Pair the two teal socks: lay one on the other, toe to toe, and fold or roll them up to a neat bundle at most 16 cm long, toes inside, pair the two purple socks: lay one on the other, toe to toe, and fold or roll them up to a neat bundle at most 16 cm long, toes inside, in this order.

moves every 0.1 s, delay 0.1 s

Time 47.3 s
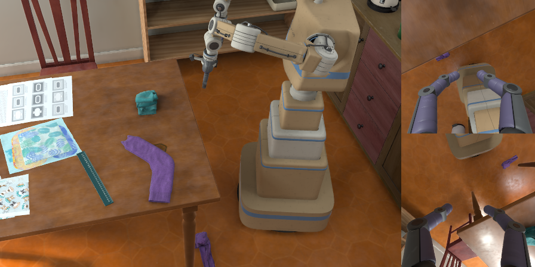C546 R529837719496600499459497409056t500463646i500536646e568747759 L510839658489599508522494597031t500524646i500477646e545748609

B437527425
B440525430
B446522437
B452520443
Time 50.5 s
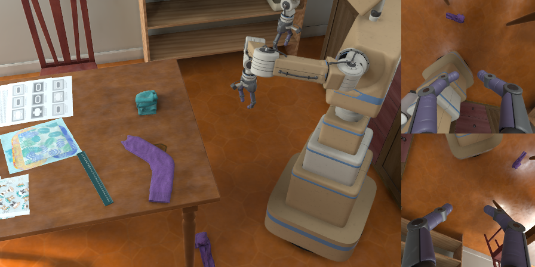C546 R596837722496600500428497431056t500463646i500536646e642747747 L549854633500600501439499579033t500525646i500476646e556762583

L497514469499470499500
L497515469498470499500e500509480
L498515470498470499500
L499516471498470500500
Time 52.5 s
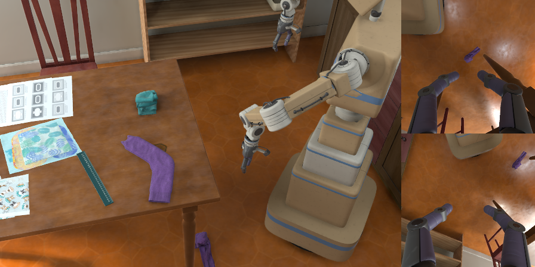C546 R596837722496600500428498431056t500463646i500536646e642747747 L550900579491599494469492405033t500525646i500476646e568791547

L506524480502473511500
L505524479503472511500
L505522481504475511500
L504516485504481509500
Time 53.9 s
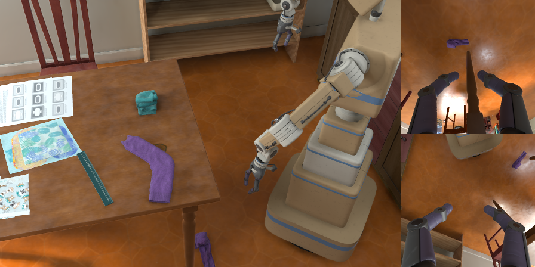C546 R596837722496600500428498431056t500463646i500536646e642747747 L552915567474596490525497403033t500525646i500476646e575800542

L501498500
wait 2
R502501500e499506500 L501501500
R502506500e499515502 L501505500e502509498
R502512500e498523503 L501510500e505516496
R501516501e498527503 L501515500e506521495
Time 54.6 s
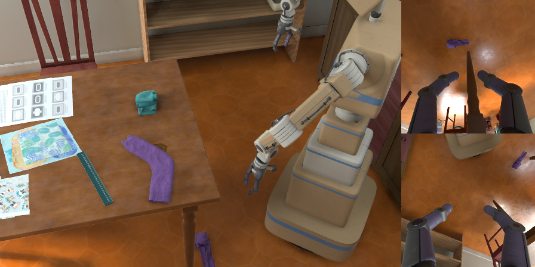C546 R596839722496600500428498431056t500463646i500536646e642752748 L553917567474596490525497403033t500525646i500476646e576803541

R501520501e498531502 L501520500e506526496
R502524500e497533502 L501524500e506529497
R502527500e497535502 L502527500e505530499
R501525500e497532502 L501524501e504528499
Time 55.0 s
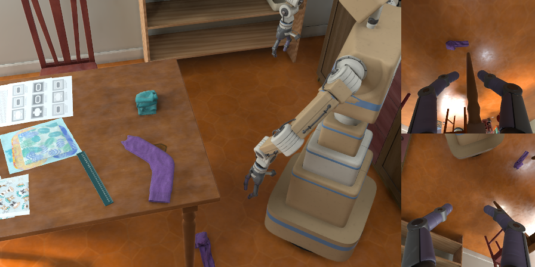C546 R596849722496600500428498431056t500463646i500536646e641766749 L553927567474596490525497403033t500525646i500476646e579815540

R501523500e498530501 L501521501e503526498
R502521500e498528501 L501520500e502525498
R502520500e498528501 L501520500e502524498
R502522501e498528501 L501521500e502525499
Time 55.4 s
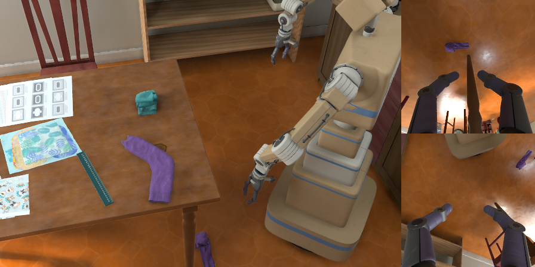C546 R596859722496600500428498431056t500463646i500536646e640777750 L553937567474596490525497403033t500525646i500476646e580825539

R501521501e498526501 L501520500e502524499
R501521500e497526501 L501521500e502524499
R501520500e497525501 L501520500e502524499
R502521500e497525501 L501520500e502524499
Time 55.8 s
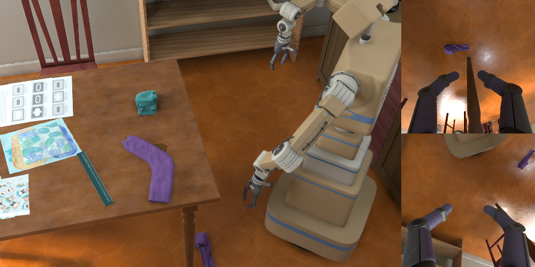C546 R596868722496600500428498431056t500463646i500536646e640788751 L553946567474596490525497403033t500525646i500476646e581835538

R502520500e498523501 L501519500e501523499
R501519500e498521501 L501518500e501522499
R501519500e497521500 L501519500e501523499
R501520500e497521501 L501520500e501524499
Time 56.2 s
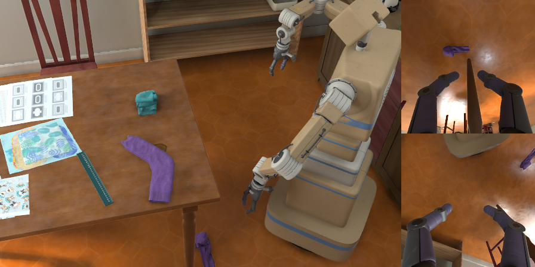C546 R596877722496600500428498431056t500463646i500536646e639797752 L553955567474596490525497403033t500525646i500476646e582845537

R501521500e497523501 L500521500e502525499
R501520500e497522501 L500519500e502523499
R502519500e498520501 L501518500e501522499
R502519501e498520501 L501518500e501523499
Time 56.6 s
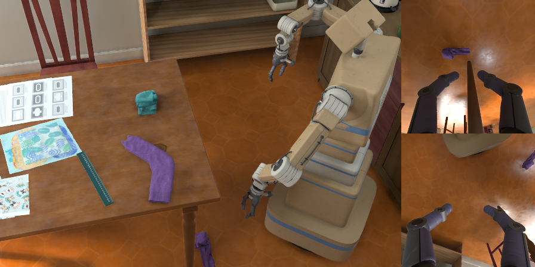C546 R596886722496600501428498431056t500463646i500536646e639806753 L553964567474596490525497403033t500525646i500476646e582854536

R501521501e497522502 L500520500e502525499
R501519500e497522501 L500519501e502524499
R501518500e497521502 L501518501e502524498
R501512500e498517502 L500512501e502520496
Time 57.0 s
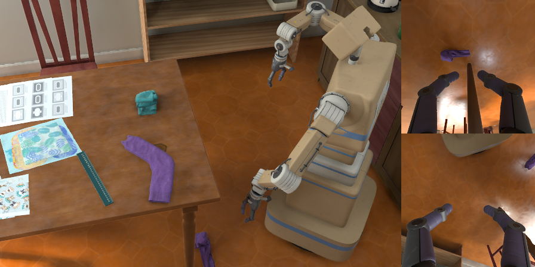C546 R596894722496600501428498431056t500463646i500536646e638815754 L553972567474596490525497403033t500525646i500476646e583864535

R501508500 L500508500e503515496
Le503508498
hold
hold
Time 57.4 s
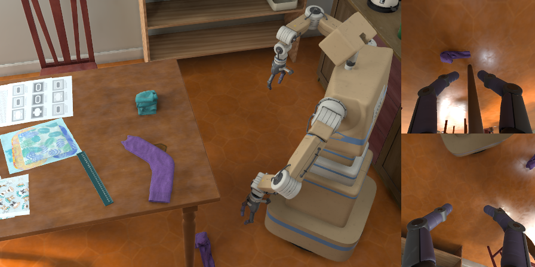C546 R596897722496600501428498431056t500463646i500536646e638817754 L553975567474596490525497403033t500525646i500476646e584867534

hold
hold
hold
R502502501 L501501500
R502506501e499507500 L501506500e503509500
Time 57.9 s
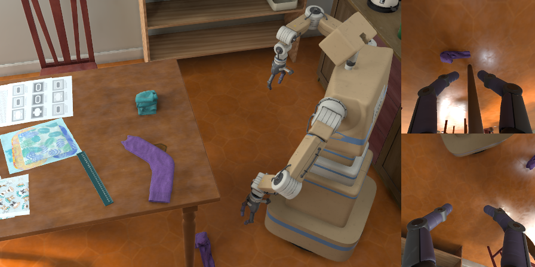C546 R596898722496600501428498431056t500463646i500536646e637818754 L553976567474596490525497403033t500525646i500476646e585868534

R501512500e498513501 L502511500e504516499
R501517500e497518501 L502516500e503521498
R501520500e497522502 L501520500e502524499
R501524500e496525502 L501524499e503527500
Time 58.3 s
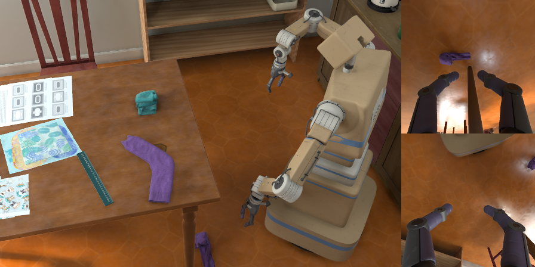C546 R596905722496600500428498431056t500463646i500536646e637824755 L553983567474596490525497403033t500525646i500476646e586875533

R501529500e496528502 L501528500500500500500e503529502
R501528500e496527502 L501527500e502528502
R501523500e496524503 L501523500e501525501
R501520500e496522502 L501519500e501523500
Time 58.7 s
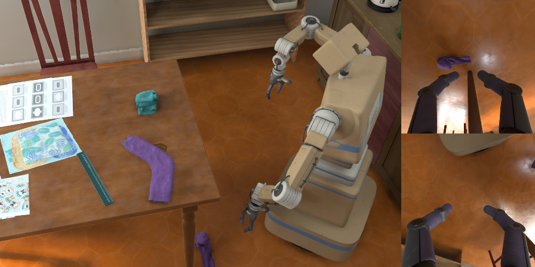C546 R596916722496600500428498431056t500463646i500536646e635835756 L553994567474596490525497403033t500525646i500476646e587887534

R502519500500500499500e496521502 L501518499e500521500
R502520500e496521502 L501519499500500500500e500522500
R501520500e497522503 L501520500e500523500
R501522500e497523504 L501521500e500524501
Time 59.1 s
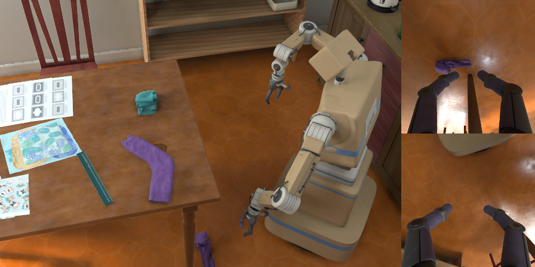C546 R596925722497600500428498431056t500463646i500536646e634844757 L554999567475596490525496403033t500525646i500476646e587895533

R501521500e497523503 L500520500e499523500
R501521500e497523503 L500520500e499523500
R501521500e496523504 L501521500e499524500
R500521500e496523504 L501521500e500524500
